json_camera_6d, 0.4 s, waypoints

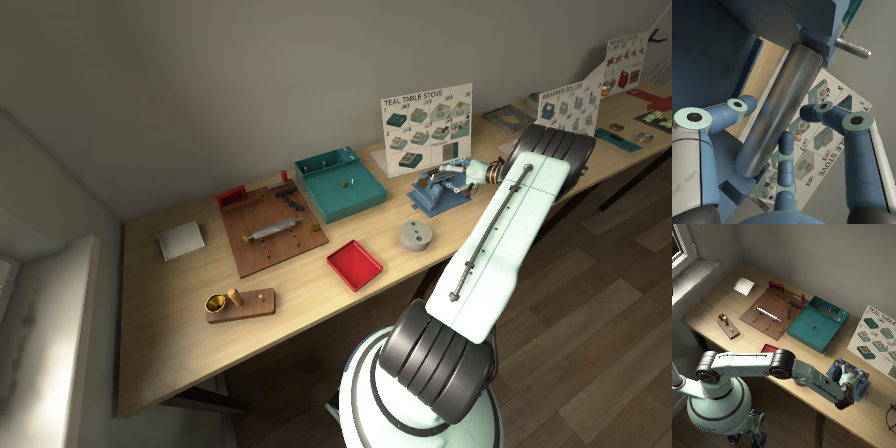R 396 -189 912, -61 -21 76, -20 -89 -41, 43, tips 0 -40 146, 21 15 144, -18 13 142. Base. Camera 700, 0 -63 -77
{"arm": {"position": [0.396, -0.189, 0.912], "rotation": [-0.764, 0.401, -0.505, -0.198, -0.892, -0.407], "gripper": 0.043, "thumb": [0.000, -0.040, 0.146], "index": [0.021, 0.015, 0.144], "middle": [-0.018, 0.013, 0.142]}, "base": [0.000, 0.000, 0.000]}

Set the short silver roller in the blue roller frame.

{"arm": {"position": [0.397, -0.189, 0.911], "rotation": [-0.764, 0.400, -0.506, -0.198, -0.892, -0.406], "gripper": 0.060, "thumb": [0.000, -0.035, 0.146], "index": [0.030, 0.018, 0.146], "middle": [-0.040, 0.021, 0.148]}, "base": [0.000, 0.000, 0.000]}
